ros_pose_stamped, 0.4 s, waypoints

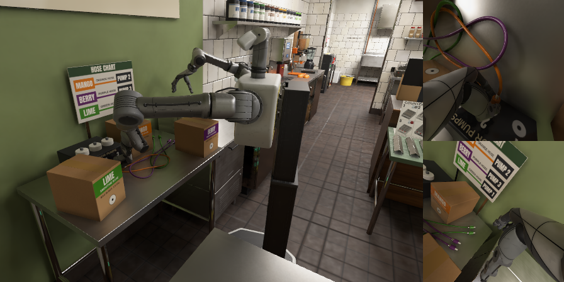R 570 -378 342, 0 0 -100, 100 0 0, 104, tips 9 -10 133, 25 112 135, 7 113 135, -11 113 131. L 735 177 53, 76 36 -54, 18 69 71, 5, tips 16 -36 133, 17 -66 134, 7 -48 68, -11 -47 60. Base. Camera -63 1113 709, 25 -88 -41, -96 -28 2
right_pose: {position: {x: 0.5696, y: -0.3779, z: 0.3416}, orientation: {x: -0.707, y: -0.707, z: 0.000, w: 0.002}}
right_gripper: {position: 0.1037}
right_thumb: {thumb_x: 0.0088, thumb_y: -0.0099, thumb_z: 0.1331}
right_index: {index_x: 0.0249, index_y: 0.1122, index_z: 0.1349}
right_middle: {middle_x: 0.0065, middle_y: 0.1127, middle_z: 0.1353}
right_ring: {ring_x: -0.0114, ring_y: 0.1131, ring_z: 0.1313}
left_pose: {position: {x: 0.7349, y: 0.1770, z: 0.0528}, orientation: {x: 0.239, y: 0.845, z: 0.317, w: 0.359}}
left_gripper: {position: 0.0051}
left_thumb: {thumb_x: 0.0163, thumb_y: -0.0360, thumb_z: 0.1331}
left_index: {index_x: 0.0171, index_y: -0.0664, index_z: 0.1343}
left_middle: {middle_x: 0.0071, middle_y: -0.0482, middle_z: 0.0680}
left_ring: {ring_x: -0.0108, ring_y: -0.0468, ring_z: 0.0602}
base: {forward: 0.0000, left: 0.0000, turn_left: 0.000}

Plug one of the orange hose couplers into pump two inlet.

right_pose: {position: {x: 0.5695, y: -0.3769, z: 0.3420}, orientation: {x: -0.707, y: -0.707, z: 0.001, w: 0.001}}
left_pose: {position: {x: 0.7417, y: 0.1762, z: 0.0540}, orientation: {x: 0.239, y: 0.844, z: 0.316, w: 0.361}}
left_gripper: {position: 0.0000}
left_thumb: {thumb_x: 0.0162, thumb_y: -0.0608, thumb_z: 0.1231}
left_index: {index_x: 0.0210, index_y: -0.0414, index_z: 0.1233}
left_middle: {middle_x: 0.0071, middle_y: -0.0478, middle_z: 0.0684}
left_ring: {ring_x: -0.0108, ring_y: -0.0462, ring_z: 0.0603}
base: {forward: -0.0003, left: 0.0001, turn_left: 0.001}
